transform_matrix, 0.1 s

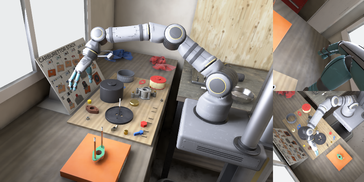R 609 127 1021, 3 4 -100, 29 96 5, 81, tips 13 -10 103, 20 89 104, 6 89 105. Base. Camera 209 779 1430, 21 -84 -49, -95 -29 9
matrix: -0.958 0.286 0.035 0.609 0.287 0.957 0.041 0.127 -0.021 0.050 -0.999 1.021; gripper: 0.081; thumb: 0.013 -0.010 0.103; index: 0.020 0.089 0.104; middle: 0.006 0.089 0.105
base: 0.000 0.000 0.000

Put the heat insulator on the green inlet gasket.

matrix: -0.950 0.311 0.007 0.612 0.311 0.950 0.007 0.061 -0.004 0.009 -1.000 1.012; gripper: 0.080; thumb: 0.013 -0.010 0.104; middle: 0.006 0.090 0.105
